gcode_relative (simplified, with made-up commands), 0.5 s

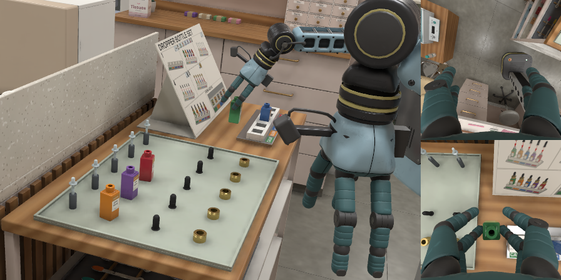R 366 -531 1004, 48 -14 -87, -30 -95 -1, 38, tips 19 -27 131, 19 27 131, -19 21 132, -19 -20 131. L 357 403 1162, 0 0 -100, 0 -100 0, 112, tips 19 66 131, 19 -66 131, -19 -66 131, -19 66 131. Base. Camera 564 903 1459, -10 -92 -38, -99 6 10

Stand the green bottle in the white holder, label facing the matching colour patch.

T1 G91 G1 X-63.2 Y-49.5 Z-36.0 A-0.3 B-0.1 C-1.9 S37.9
T2 G91 G1 X-0.4 Y0.0 Z0.1
